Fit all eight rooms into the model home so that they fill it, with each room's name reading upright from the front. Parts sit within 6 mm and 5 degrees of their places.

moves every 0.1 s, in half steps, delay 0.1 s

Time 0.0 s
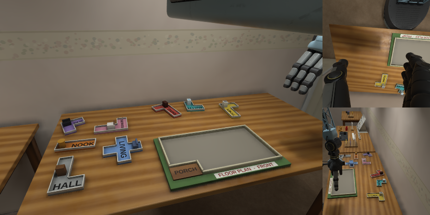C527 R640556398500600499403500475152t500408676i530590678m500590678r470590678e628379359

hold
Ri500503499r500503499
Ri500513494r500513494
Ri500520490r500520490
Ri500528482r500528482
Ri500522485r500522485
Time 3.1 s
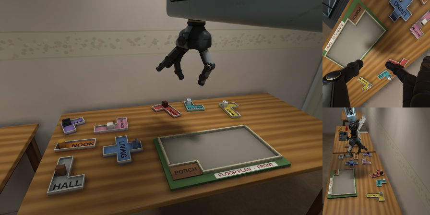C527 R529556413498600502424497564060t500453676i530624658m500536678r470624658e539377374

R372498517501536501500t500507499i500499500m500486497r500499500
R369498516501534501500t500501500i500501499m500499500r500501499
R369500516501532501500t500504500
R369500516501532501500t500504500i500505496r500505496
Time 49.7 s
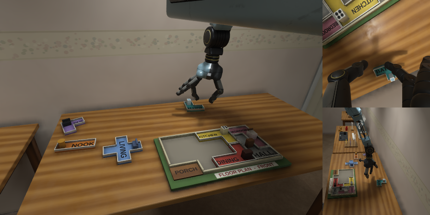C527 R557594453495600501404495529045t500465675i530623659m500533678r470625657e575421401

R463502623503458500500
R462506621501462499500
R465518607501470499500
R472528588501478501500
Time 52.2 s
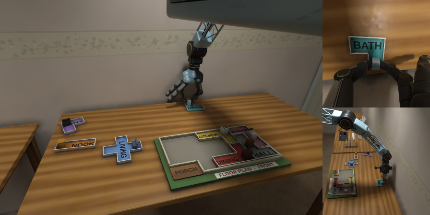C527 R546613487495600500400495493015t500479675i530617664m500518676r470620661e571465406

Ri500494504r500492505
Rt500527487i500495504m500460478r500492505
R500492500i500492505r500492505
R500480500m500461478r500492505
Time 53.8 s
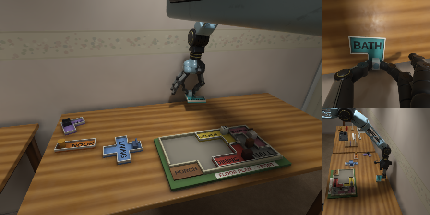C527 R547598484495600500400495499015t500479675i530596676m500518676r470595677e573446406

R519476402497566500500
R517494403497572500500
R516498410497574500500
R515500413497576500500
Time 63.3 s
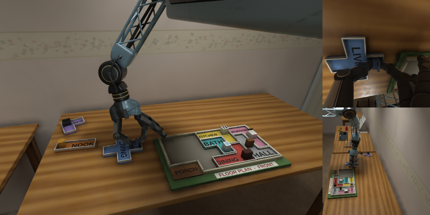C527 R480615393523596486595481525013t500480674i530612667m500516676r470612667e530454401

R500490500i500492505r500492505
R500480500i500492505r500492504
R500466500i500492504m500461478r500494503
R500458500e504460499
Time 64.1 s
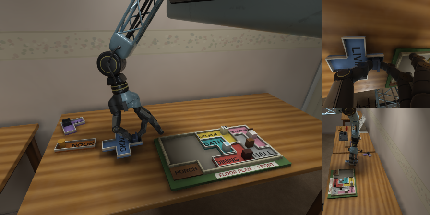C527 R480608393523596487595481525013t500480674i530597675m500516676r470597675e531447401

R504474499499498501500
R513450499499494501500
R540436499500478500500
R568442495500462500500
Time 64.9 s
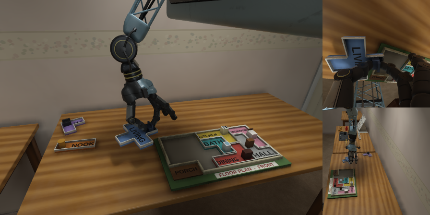C527 R496595392525597495580482557013t500480674i530595676m500516676r470596676e540430401

R582500493499426499500
R582500493499426499500
R584500494497426500500
R587500494499428501500
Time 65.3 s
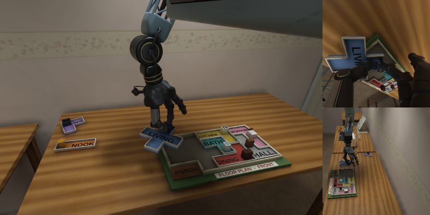C527 R512594391524597507541483589013t500480674i530595676m500516676r470596676e544423400

R591506493500430500500
R591514493500436500500
R580524495499448499500e552516512
R565536497499464499500
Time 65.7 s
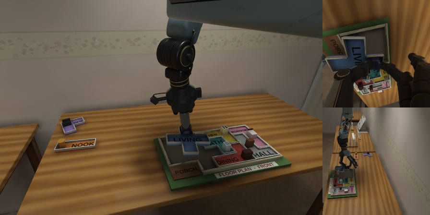C527 R530596390518597517494484598013t500480674i530595676m500516676r470596676e551420400

R540540499500482500500
R518536499500494500500
R503524500
R500516500
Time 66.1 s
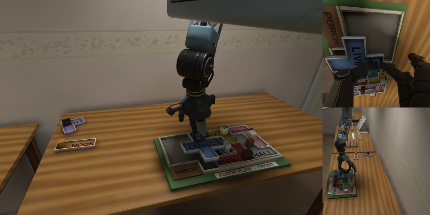C527 R539603390515597519478484596013t500480674i530595676m500516676r470596676e558427403

R500508500
hold
hold
hold
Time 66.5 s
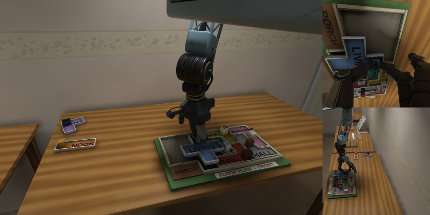C527 R539605390515597519478484596013t500480674i530595676m500516676r470596676e558430403

hold
R499504499
R500508497
R500510497
R500508500
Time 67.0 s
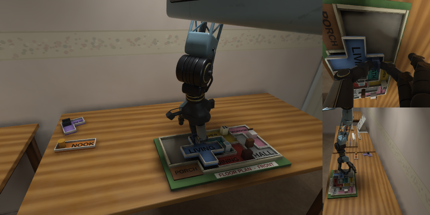C527 R539606389515597519478484596013t500480674i530595676m500516676r470596676e558430404

R500506500
R500506500
R500508500
R500510500
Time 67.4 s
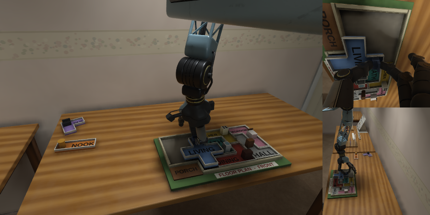C527 R539608389515597519478484596013t500480674i530595676m500516676r470596676e558432404

R500514500
R500516500e507516505
R501512499
R501508499
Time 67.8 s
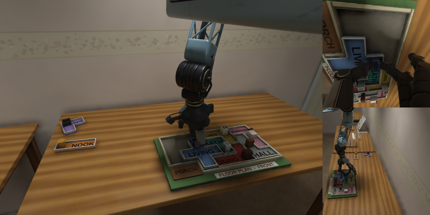C527 R538611389515597519478484596013t500480674i530595676m500516676r470596676e558435405

R503504497
hold
R503498497
R503498497
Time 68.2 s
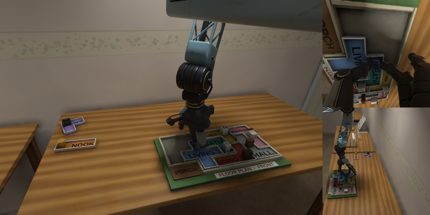C527 R539611389515597519478484596013t500480674i530595676m500516676r470596676e559437405

hold
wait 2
R500502500t500514494m500479491
Rt500499500m500499500
Rm500500501
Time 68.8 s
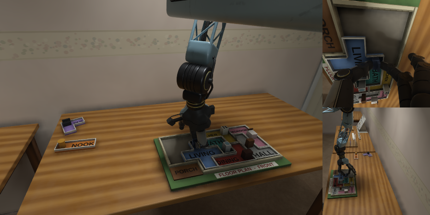C527 R539611389515597519478484596013t500480674i530595676m500516676r470596676e559437405

Rm500501500
Rt500500499
Rt500499500m500500499
Rt500495500i500502499m500504499r500502499
R500496500t500489501i500515492m500512500r500515492
R500480500t500487501i500517491m500514501r500522487
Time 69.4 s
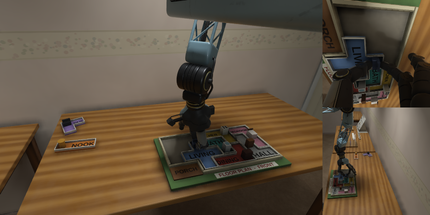C527 R539611389515597519478484596019t500476674i530595676m500519677r470596676e559437405

R496460501t500492501i500516490m500510501r500522486
R478432506500498500500i500515489r500515489e482428484
R454418512i500513490m500501501r500507494
R417430524500496503500i500509493r500505495
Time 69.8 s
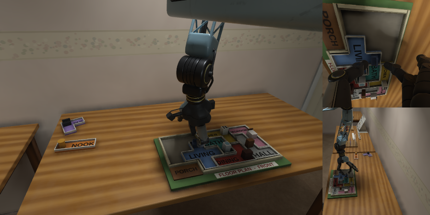C527 R538604389515597519478484596042t500466675i530614665m500532677r470619662e558429403

R387458533500494503500i500506496e409448472
R369484538498492504500r500503497e401476474
R367494538498490504500e404492474
R368498539500490506500e413500476
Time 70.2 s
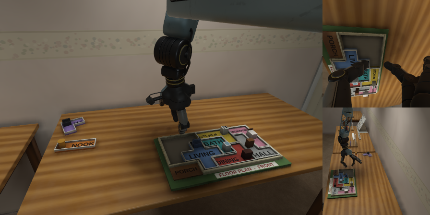C527 R518594395512597520474484595043t500466675i530624657m500532678r470624658e542417398

R368498539500488506500e423504478
R368498539500488506500e430510480
R369500538500488506500
R371500539500488508500
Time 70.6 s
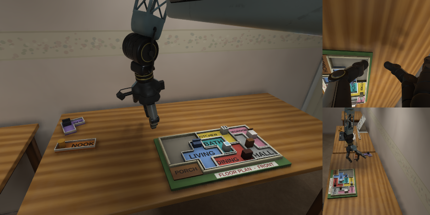C527 R492594403508598520467484593043t500466675i530624657m500532678r470624657e525418393

R371500539500486508500
R372498541500486508500
R371498539498488507500
R372498541500488506500
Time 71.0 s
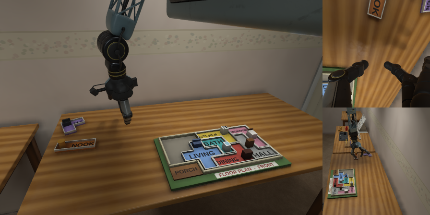C527 R465594410502598519460483590043t500466675i530624657m500532678r470624657e516424391

R371500539500488508500
R369500541500488508500
R371500542500488508500
R372500541500488506500
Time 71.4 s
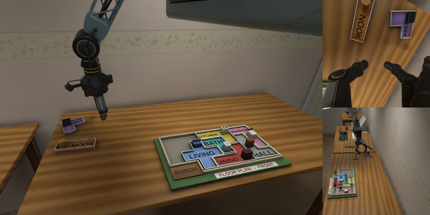C527 R439594418496598518454483587043t500466675i530624657m500532678r470624657e512436392

R371500539500490506500
R374504537501492507500
R379512537501492507500
R402526532501494504500e440594460
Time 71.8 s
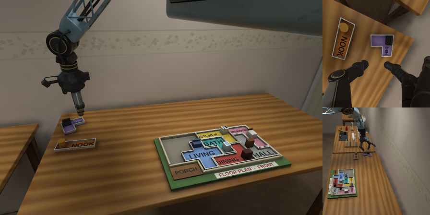C527 R413594426492598516448483584043t500466675i530624657m500532678r470624657e504453390

R424538526503496503500e444590456
R454542515503498503500e459568464
R480538508
R496526504
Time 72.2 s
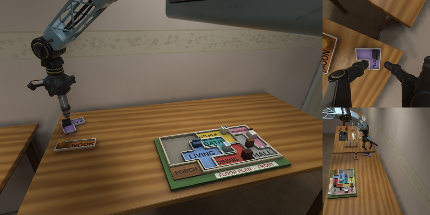C527 R396601431490598515446482582043t500466675i530624657m500532678r470624657e493471381

R500518503
R500510500
hold
hold
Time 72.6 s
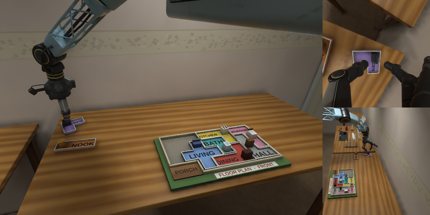C527 R396605431490598515446481582043t500466675i530624657m500532678r470624657e492476380

hold
hold
R499516501t500501500m500498500
R496534504t500504500m500495500
